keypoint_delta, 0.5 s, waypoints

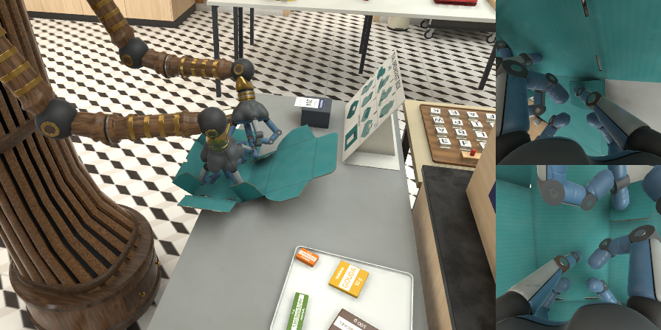R -65 820 1034, 11 92 37, 56 25 -79, 15, tips 0 -1 179, 34 0 132, 0 34 132, -34 0 132. L 23 794 1117, 15 82 -56, -22 58 79, 15, tips 0 0 179, 34 0 132, 0 -35 132, -34 0 132. Base. Camera 841, 0 60 80, 100 0 0

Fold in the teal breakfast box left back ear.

R499510500501502494496499501t500500500i500500500m500501501r500500500 L501491516495500498492499498t500500500i500500500m500501501r500500500
